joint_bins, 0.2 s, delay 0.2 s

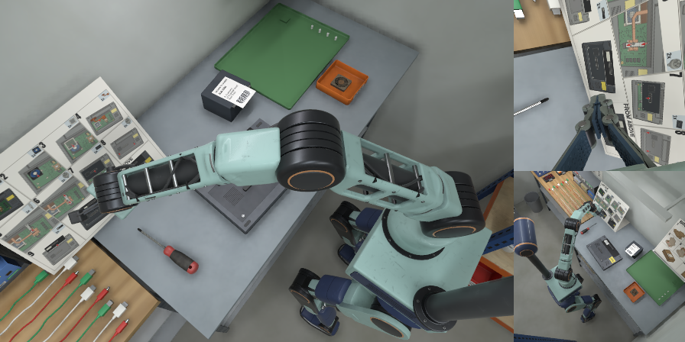R joints -37 50 0 70 -28 39 -34, 662 373 98, 50 0 -87, 87 1 50, 0. Torso joints 354. Base. Camera 185 406 884, 27 -36 -89, -79 -61 0

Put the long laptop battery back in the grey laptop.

128 128 128 128 128 128 128 1 128 127 156 128
